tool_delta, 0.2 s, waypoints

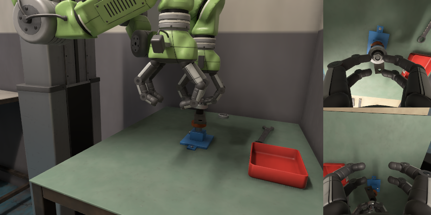R 23 110 448, 0 100 0, -94 0 35, 47, tips 18 -31 131, 18 31 130, -18 32 131, -18 -32 131. L 111 140 607, 0 100 0, 96 0 -27, 23, tips 18 19 131, 18 -19 131, -18 -19 131, -18 18 130. Base. Camera 260, 1 25 97, 100 -3 0

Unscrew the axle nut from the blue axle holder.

R500500500500500500500t500499500i500500500m500500500r500500500 L503491500500500560499t500500500i500500500m500500500r500500500 B500500500
